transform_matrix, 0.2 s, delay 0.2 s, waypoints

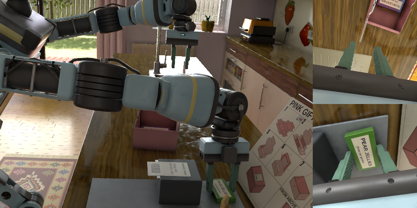R 667 -366 817, 0 -14 -99, 100 0 0, 47. L 648 108 1015, -2 -17 -98, -99 12 0, 36. Base. Camera 373 -1066 1270, 16 93 -32, 99 -15 7
right matrix: 0.003 1.000 0.003 0.667 0.990 -0.003 -0.140 -0.366 -0.140 0.004 -0.990 0.817; gripper: 0.047
left matrix: -0.119 -0.993 -0.023 0.648 -0.977 0.121 -0.172 0.108 0.174 0.002 -0.985 1.015; gripper: 0.036
base: 0.000 0.000 0.000

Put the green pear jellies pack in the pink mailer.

right matrix: 0.003 1.000 0.008 0.667 0.990 -0.002 -0.140 -0.363 -0.139 0.009 -0.990 0.838; gripper: 0.041
left matrix: -0.119 -0.993 -0.023 0.648 -0.978 0.121 -0.172 0.108 0.174 0.002 -0.985 1.015
